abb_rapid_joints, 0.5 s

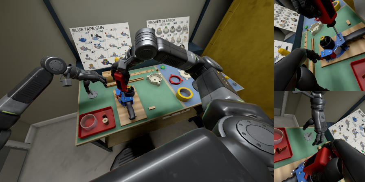R joints 75 43 -57 125 70 -84 39, 401 -84 247, -2 4 -100, 80 60 1, 35, tips 13 20 124, 23 70 125, 4 71 125, -11 44 56, -22 42 51. L joints 69 31 -62 90 88 -73 -27, 488 52 156, 0 0 -100, -19 98 0, 84, tips 15 3 125, 24 -97 126, 6 -97 125, -10 -40 66, -21 -39 60. Torso joints 351. Base. Head -22 51. Camera 68 -29 577, 58 -24 -78, -38 -93 0
T_ROB_R: MoveAbsJ [74.7,42.5,-57.1,124.7,70.2,-84.3,39.3], vmax, fine, tool0;
T_ROB_R: g_MoveTo 35.1;
T_ROB_R: Set_thumb [13.3,20.5,124.3];
T_ROB_R: Set_index [22.7,70.1,125.3];
T_ROB_R: Set_middle [4.3,71.1,125.1];
T_ROB_R: Set_ring [-10.5,43.7,55.5];
T_ROB_R: Set_little [-22.0,41.8,50.6];
T_ROB_L: MoveAbsJ [68.9,30.9,-61.5,90.1,87.6,-73.0,-27.4], vmax, fine, tool0;
T_ROB_L: g_MoveTo 84.2;
T_ROB_L: Set_thumb [14.6,2.7,124.7];
T_ROB_L: Set_index [23.6,-96.5,125.5];
T_ROB_L: Set_middle [6.5,-96.5,125.2];
T_ROB_L: Set_ring [-9.7,-40.1,66.2];
T_ROB_L: Set_little [-21.4,-39.1,60.1];
Set_torso [351.2];
Set_base [0.0,0.0,0.0];
Set_head [-22.2,50.7];

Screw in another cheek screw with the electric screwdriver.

T_ROB_R: MoveAbsJ [74.0,42.9,-57.3,124.8,69.6,-83.7,39.0], vmax, fine, tool0;
T_ROB_R: g_MoveTo 20.0;
T_ROB_R: Set_thumb [21.3,70.8,100.0];
T_ROB_R: Set_index [20.4,42.6,114.3];
T_ROB_R: Set_middle [5.2,47.0,114.1];
T_ROB_R: Set_ring [-10.1,42.9,55.5];
T_ROB_R: Set_little [-21.4,41.9,50.6];
T_ROB_L: g_MoveTo 84.5;
T_ROB_L: Set_thumb [14.5,2.9,124.6];
T_ROB_L: Set_index [23.5,-96.5,125.6];
T_ROB_L: Set_middle [6.5,-96.6,125.2];
T_ROB_L: Set_ring [-10.6,-40.2,65.7];
T_ROB_L: Set_little [-21.2,-39.2,60.2];
Set_base [-0.1,-0.2,0.0];
